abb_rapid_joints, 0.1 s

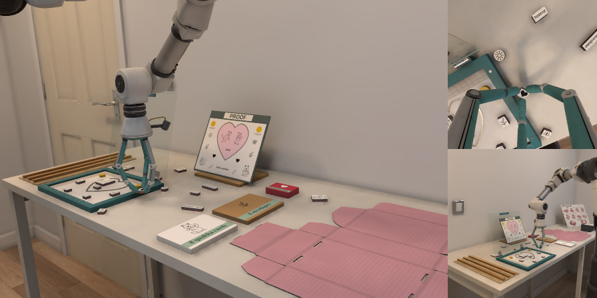R joints 31 95 -74 121 -111 52 50, 232 -414 33, 0 0 -100, -96 29 0, 15, tips 0 -12 199, 13 7 199, -13 7 199. Torso joints 498. Base. Camera -866 -535 394, 97 -10 -23, -11 -99 -4
MoveAbsJ [31.1,95.2,-73.8,120.7,-110.9,51.8,50.4], vmax, fine, tool0;
g_MoveTo 14.8;
Set_thumb [0.0,-11.9,199.0];
Set_index [13.5,6.6,199.5];
Set_middle [-12.9,6.8,199.4];
Set_torso [498.3];
Set_base [0.0,0.0,0.0];

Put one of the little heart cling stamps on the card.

MoveAbsJ [33.1,91.8,-69.6,125.8,-112.3,60.4,37.6], vmax, fine, tool0;
g_MoveTo 0.1;
Set_thumb [0.0,-8.1,197.9];
Set_index [6.0,3.0,197.2];
Set_middle [-5.2,3.2,196.8];
Set_base [-0.1,0.1,0.0];
